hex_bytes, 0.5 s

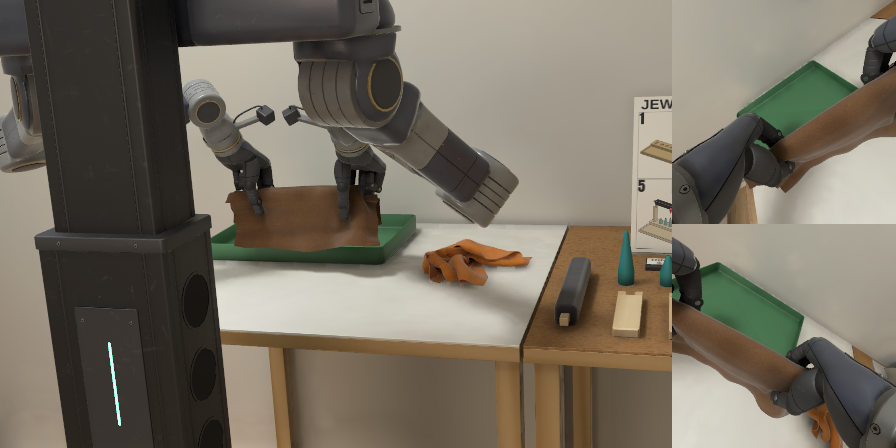R -2 383 1671, -14 99 1, 35 4 93, 16, tips 15 24 125, 24 56 125, 4 55 127, -10 43 56, -22 42 51. L -162 382 1733, 11 99 -8, -37 -4 -93, 0, tips 16 -35 124, 24 -52 126, 6 -48 123, -10 -43 55, -22 -42 51. Base. Camera 1281, -2 24 97, 100 7 0

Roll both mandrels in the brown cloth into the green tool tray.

8027FF800800800800FC58008008008008008008008008008008008008008008008028027FF800800800FFF8008008008008008008008008008008008008008008009077837FF
